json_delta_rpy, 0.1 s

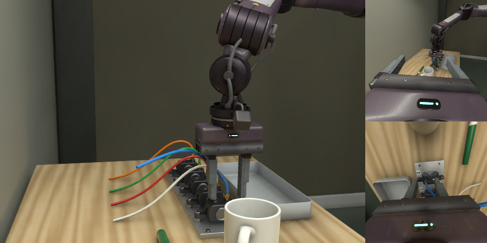R 558 -19 68, 0 0 -100, 100 -8 0, 44. L 501 338 318, 35 -93 -7, -93 -34 -16, 110. Base. Camera 844 664 333, -28 -94 -19, -96 28 1

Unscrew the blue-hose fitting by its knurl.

{"right": {"position": {"x": -0.4, "y": -0.7, "z": -0.7}, "rotation": {"roll": 0.0, "pitch": 0.0, "yaw": -11.9}, "grip": 0.03}}
